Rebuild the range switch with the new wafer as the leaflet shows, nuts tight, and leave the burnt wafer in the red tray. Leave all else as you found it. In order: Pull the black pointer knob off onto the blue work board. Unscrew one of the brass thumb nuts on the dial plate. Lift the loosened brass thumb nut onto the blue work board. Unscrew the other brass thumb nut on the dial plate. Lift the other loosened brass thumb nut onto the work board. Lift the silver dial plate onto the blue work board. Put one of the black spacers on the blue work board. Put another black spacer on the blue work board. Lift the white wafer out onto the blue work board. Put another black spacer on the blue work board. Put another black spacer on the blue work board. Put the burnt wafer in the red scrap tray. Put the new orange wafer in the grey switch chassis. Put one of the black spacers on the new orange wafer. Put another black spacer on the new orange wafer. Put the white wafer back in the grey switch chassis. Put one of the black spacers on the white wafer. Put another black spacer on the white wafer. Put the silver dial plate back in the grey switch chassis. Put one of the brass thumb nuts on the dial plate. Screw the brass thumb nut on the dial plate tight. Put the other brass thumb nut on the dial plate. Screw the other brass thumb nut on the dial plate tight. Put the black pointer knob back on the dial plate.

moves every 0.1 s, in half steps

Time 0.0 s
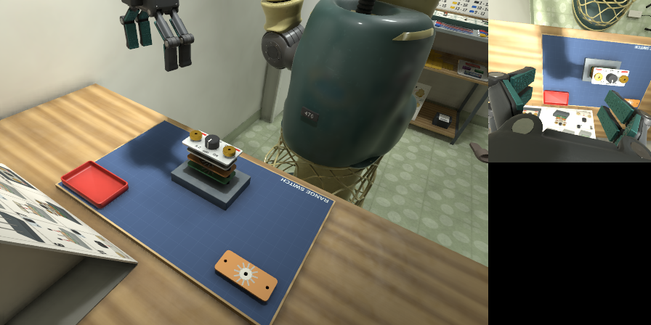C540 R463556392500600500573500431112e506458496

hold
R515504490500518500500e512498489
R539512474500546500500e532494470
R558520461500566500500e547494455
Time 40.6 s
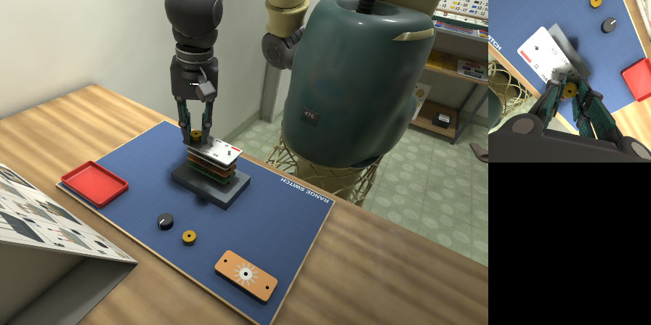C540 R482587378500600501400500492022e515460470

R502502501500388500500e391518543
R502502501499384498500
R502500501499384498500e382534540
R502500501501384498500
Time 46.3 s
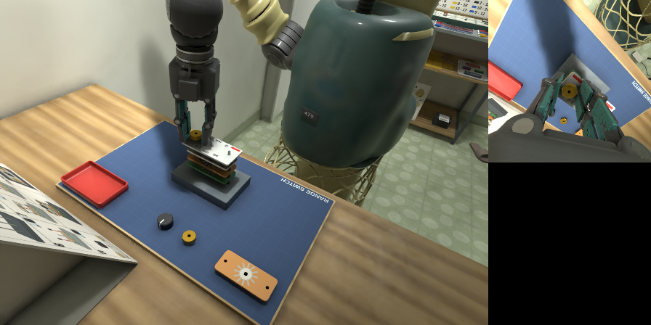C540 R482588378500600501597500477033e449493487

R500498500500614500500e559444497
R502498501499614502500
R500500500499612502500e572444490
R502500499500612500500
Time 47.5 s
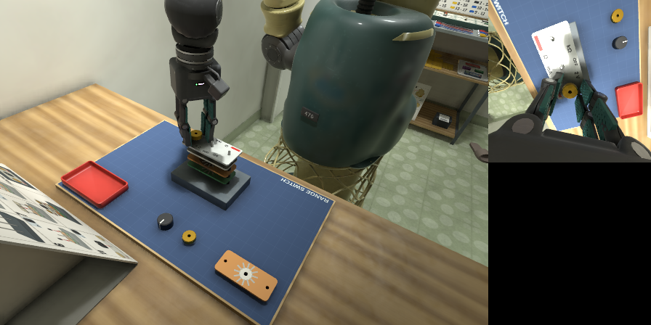C540 R482587378500600500408500460033e506462474

R500500500500586500500e583488466
R501498498499542502500
R498500501500510500467
hold
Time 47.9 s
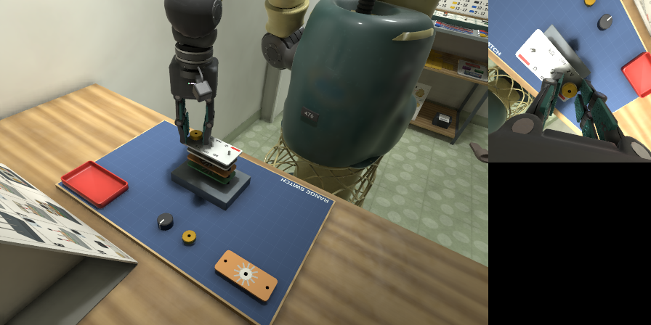C540 R482587378500600500400500499025e518460470

hold
hold
R500500500499474502500e474502509
R502500501499428502500
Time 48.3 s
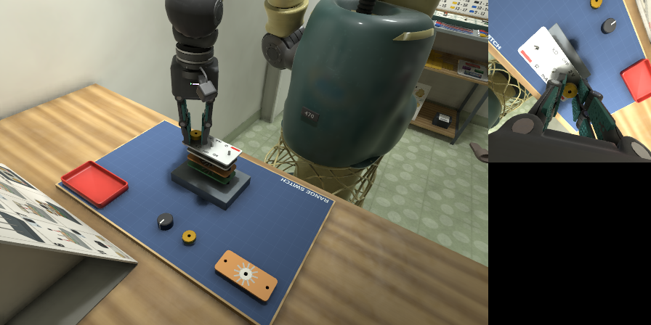C540 R482587378499600500401499484022e515460471

R500500500500396500500e401516537
R500500500501386498500e386526541
R500498500501386498500e386534539
R500498500501386498500e387540535
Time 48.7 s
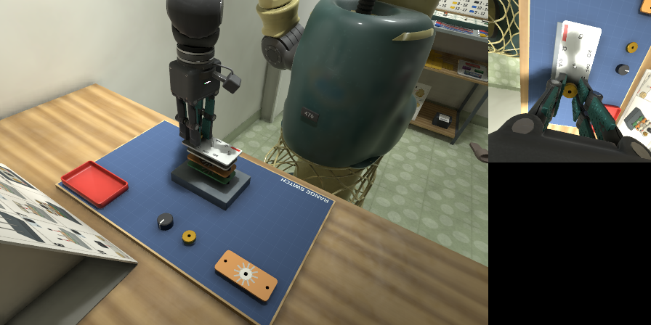C540 R482587378499600501447500415022e494465479

R500498500501386498500e389546529
R500498500501386498500
R500498500501386498500e399556522
R501498498501388498500
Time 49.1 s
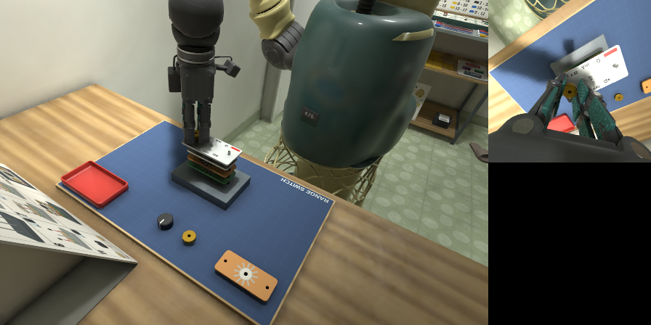C540 R482588378499600500531501405022e472475485

R500498500501386498500e411560513
R500498500501386498500e416562510
R500498500501388498500e427562507
R500496500500388500500e436562506
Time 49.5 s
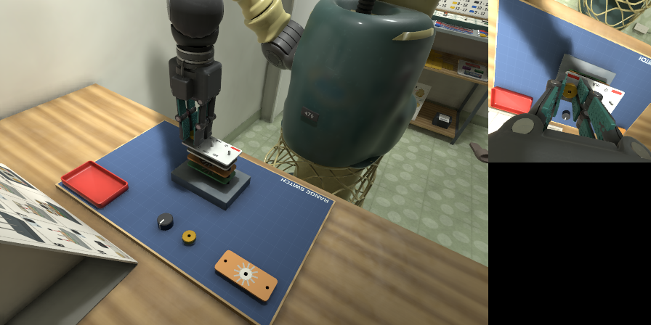C540 R482588378499600500593501462022e455488487

R500496500500388500500
R500496500500386500500e446556500
R501496498500388500500
R501496498500390500500e457554498
